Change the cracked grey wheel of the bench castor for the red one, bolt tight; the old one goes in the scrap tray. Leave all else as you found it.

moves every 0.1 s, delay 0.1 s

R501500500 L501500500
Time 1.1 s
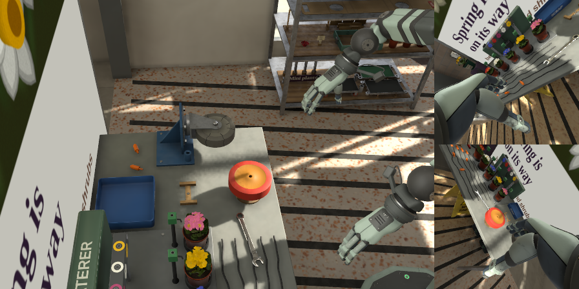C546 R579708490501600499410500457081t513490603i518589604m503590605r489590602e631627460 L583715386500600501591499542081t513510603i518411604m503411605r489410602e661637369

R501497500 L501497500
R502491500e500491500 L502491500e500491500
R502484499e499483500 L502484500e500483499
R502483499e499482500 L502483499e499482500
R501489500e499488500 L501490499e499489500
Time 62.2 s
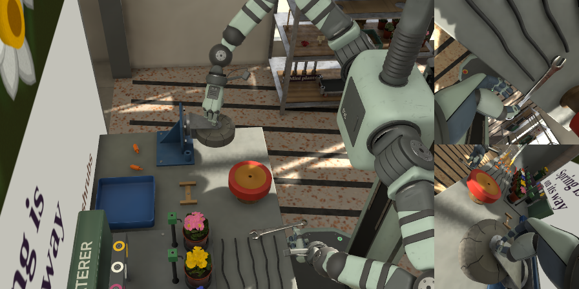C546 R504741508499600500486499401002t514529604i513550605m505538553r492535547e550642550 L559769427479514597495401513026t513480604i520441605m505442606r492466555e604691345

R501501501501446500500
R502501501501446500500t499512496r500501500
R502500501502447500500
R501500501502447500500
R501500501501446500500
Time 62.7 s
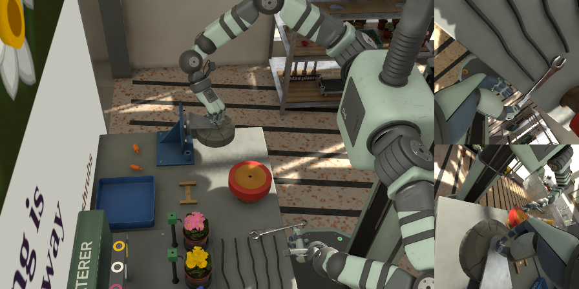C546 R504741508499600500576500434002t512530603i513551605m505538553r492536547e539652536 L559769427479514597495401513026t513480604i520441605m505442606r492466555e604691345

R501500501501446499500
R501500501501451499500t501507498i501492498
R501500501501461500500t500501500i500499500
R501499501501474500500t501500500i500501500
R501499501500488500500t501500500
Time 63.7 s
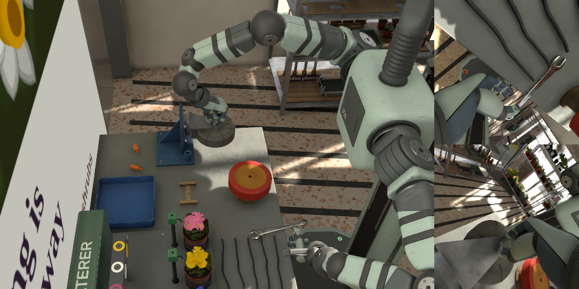C546 R504741509499600500595501530006t512527604i513553605m505538553r492536547e537658511 L559769427479514597495401513026t513480604i520441605m505442606r492466555e605691345

R501500501500514500500t501498500m500498503r500499504 L502497494t500506500i500494500m500494500
R502501501499527500500t501498501m500499506r500499504 L502487493501501500500t500509500i500491500m500491500
R502501501499541500500t501498501i500501500m500500504r500499505 L500468495502503501500t500509500i500492500m500492500
R501501501499550501500m500500503r500499504 L495454498502504501500t500506500i500495500
R501501502499553501500t500499500m500500502r500499504 L485452502502504500500
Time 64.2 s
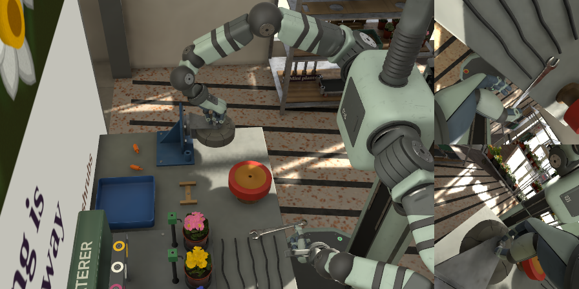C546 R504741508500600500600500502009t512524604i513555605m506536557r492535551e536658522 L559765424480513597495401512040t513487604i520434605m506434606r492466555e617698346

R500501501499554500500 L474456506502505500500
R500500500499554500500m500500502 L466460509502505500500
R500500500499553501500e520478533 L462465514503504501500
R501500501499553501500m500500502 L462472522503504501500
R502500501499553501500 L463480530503504501500
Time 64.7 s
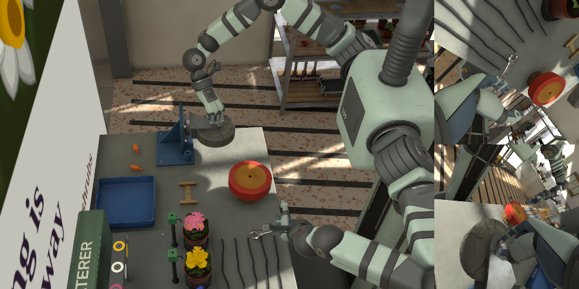C546 R504741508500600500548501412010t513523605i513556605m506536560r492534555e542649542 L545740428488509599497400509048t513491604i520431605m506431606r492466555e604688345

R501501501499553500500 L465489537502504501500
R500501501499554500500 L467496541502504501500
R500500501499554501500 L468500544503504501500
R500500501500553501500m500500501 L469501544503504500500
R500500500500553501500i499500500 L469502544503504500500
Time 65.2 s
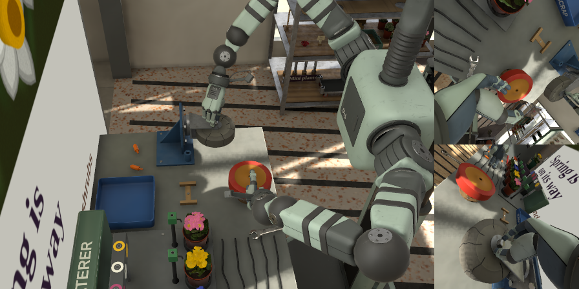C546 R504741509500600500462500408010t513523605i513555605m506536562r492534555e554639551 L528733445496505600498400505048t513491604i520431605m506431606r492466555e572672356

R500500500500553501500 L469502543503504501500
R500500500499550501500e498490469 L471502541502503501500
R501500499499548501500e493499476 L473503539502503501500
R501500500500547500500e488504470 L476510538502503501500
R500499501500548500500 L479518536502503501500
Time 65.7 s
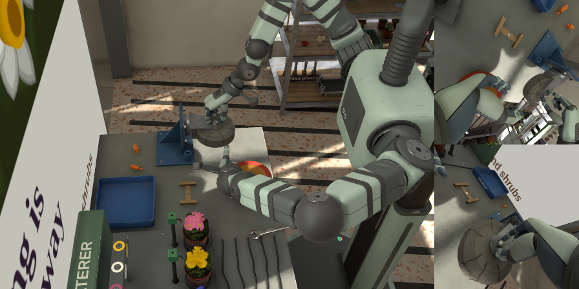C546 R504741509500600500401500485010t512523605i512555605m506536562r492534555e555632539 L510734470504500600499400500048t513491604i520431605m506431606r492466555e550673375

R500499500500550501500 L483526534502503501500
R501500499500552501500 L486533532502504501500
R501500499499554501500e491516460 L491529526502503501500
R501500501499555501500e486522475 L497519518
R502500501500554500500 L501509509500500500500
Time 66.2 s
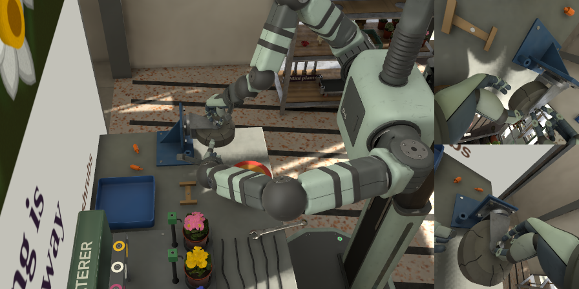C546 R504741509500600500428500570010t512523605i512555605m506536562r492534555e550636514 L501747487511496599500400496048t513491604i520431605m506431606r492466555e538685394

R502500500500554500500 L502504504500500500500
R502500499499554500500
R502500499499553500500e487527484
R501500500499553500500e490527482
R501500500499553500500e491526484
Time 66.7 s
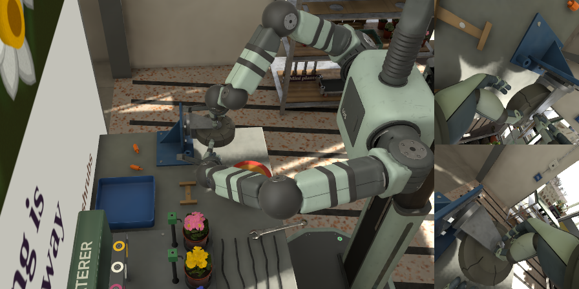C546 R504741509500600500520500598010t512523605i512555605m506536562r492534555e543650505 L501750490512496599500400496048t513491604i520431605m506431606r492466555e538687396

R501500499499553500500e492524493
R501500499499553500500t500501500e490520503
R501500500499545500500t500504500i500496500
R501500501499534500500t500505500i500495500e491508518
R502500500499521500500t500505500i501495500
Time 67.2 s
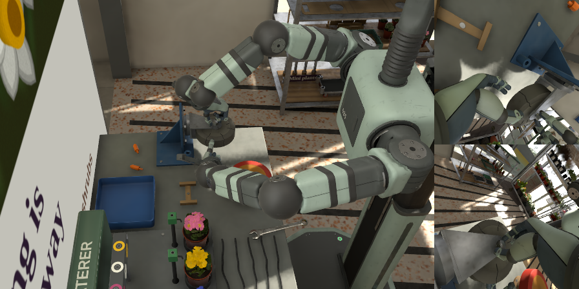C546 R504741509499600500588501547009t512524605i512555605m506536562r492534555e538661503 L501750490511496599500400496048t513491604i520431605m506431606r492466555e538687396

R502500500t500505500i500499500
Rt501503499i501495499m500500499
Rt501507497i501491497m500500498r500500498
Rt501512495i502486495m500500497
R502500500500500500500m500500497r500500498
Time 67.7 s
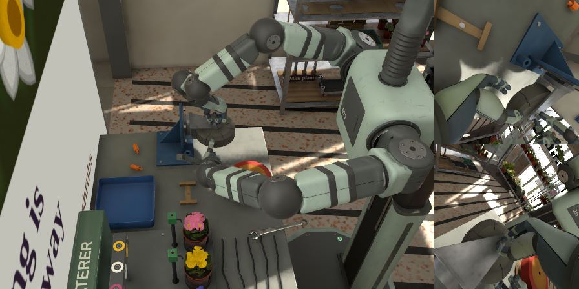C546 R504741509499600500597501523001t513529604i513551605m506536561r492534554e536662507 L501750490512496599500400496048t513491604i520431605m506431606r492466555e538687396

R501500500500497500500t501512496i503486495m500500497r500500498
R501500500501487500500m500500497r500500498
R501499500501474500500r500500498
R501499501501460500500i501487495m500500497r500500498
R501500501500451500500
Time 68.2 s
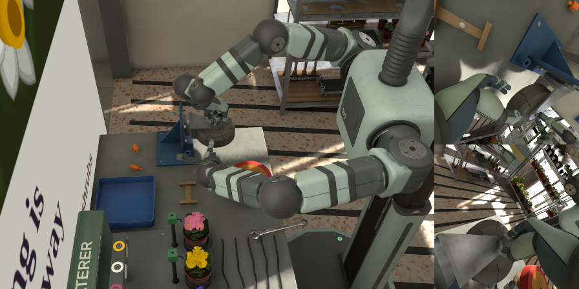C546 R504741509500600500588500548001t513530604i515550605m506536557r492534551e538660503 L501750490512496599500400496048t513491604i520431605m506431606r492466555e538687396

R501500501500447500500m500500497r500500498
R501500501501447501500
R501500501501447501500m500501498r500501498e512476508
R501500502501447500500e508478518
R500500502501447500500
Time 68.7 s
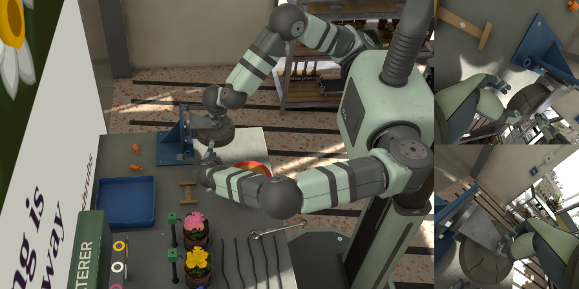C546 R505741509500600500509500600001t513529604i513550605m506537553r492535548e547647499 L501750490512496599500400496048t513491604i520431605m506431606r492466555e538687396

R500499502501447500500r500501499
R500500502500447500500
R499500502500447500500
R499500502500446500500
R500500502500447501500
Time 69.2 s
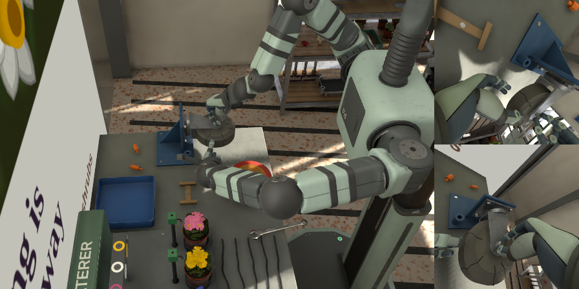C546 R505741509500600500428500570002t514529604i513549605m506537553r492536547e554635508 L501750490512496599500400496048t513491604i520431605m506431606r492466555e538687396

R500501502500451501500e502491546
R499501502501455500500e502495548
R500501502501455500500
R500501502500455500500
R500501502500454500500
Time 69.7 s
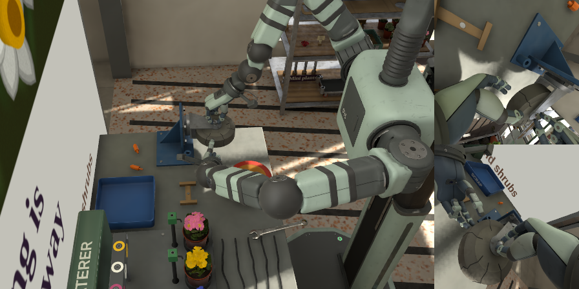C546 R505741508500600501402500479002t514529604i513550605m506537553r492536547e556631533 L501750490511496599500400496048t513491604i520431605m506431606r492466555e537687396

R500502502500450499500
R500502501500447499500t499513496
R500501501500446500500
R500501501500446500500
R500501502501446500500
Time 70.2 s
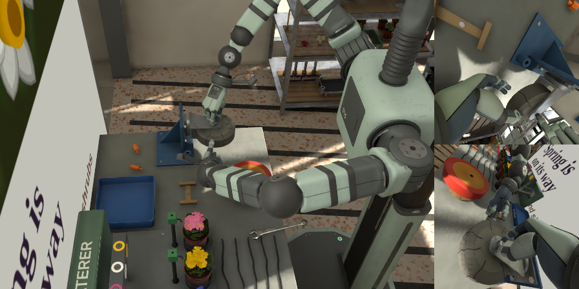C546 R504740508499600500450500413002t513529604i513550605m506537553r492536547e554639553 L501750490511496599500400496048t513491604i520431605m506431606r492466555e537687396

R500501501501445500500
R500501501501445499500
R500501501501446499500
R500501501502446500500
R501501501502446500500
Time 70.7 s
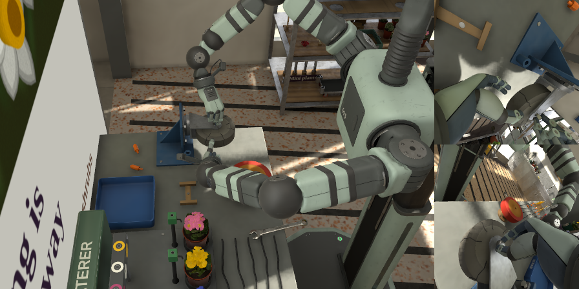C546 R504740508499600499554500416001t513530604i513550605m506537553r492536547e543648544 L501750490511496599500400496048t513491604i520431605m506431606r492466555e538687396

R501501501502446500500
R501500501501446499500
R501500501501446499500
R501500500502452500500t500507498i501492498
R501499500502462500500t501501500i500499500
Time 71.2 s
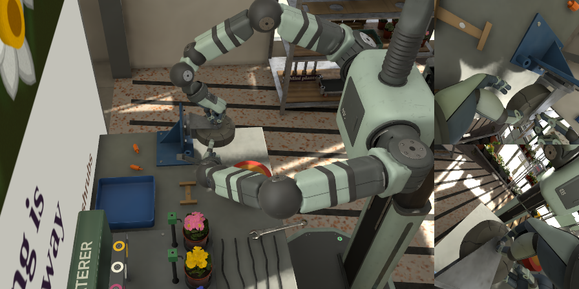C546 R504741508500600499600500500001t512530604i513550605m506537553r492536547e536656523 L501750490511496599500400496048t513491604i520431605m506431606r492466555e538687396

R501499500501475500500t501500500i500501500
R501500501500488500500t500499500
Ri500500499
Rt500499500i500501500
Rt500497500i500503500
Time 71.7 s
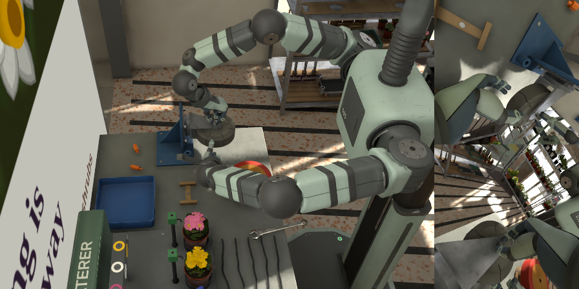C546 R504740509500600500595500530005t513528605i513553605m506537553r492536547e537657510 L501750490512496599500400496048t513491604i520431605m506431606r492466555e538687396

Ri500503500
Rt500497500i500502500m500499502r500499502
R501501499t500498500m500500505r500499504
Rt500498500m499500506r500498505
Rm500500503r500499505
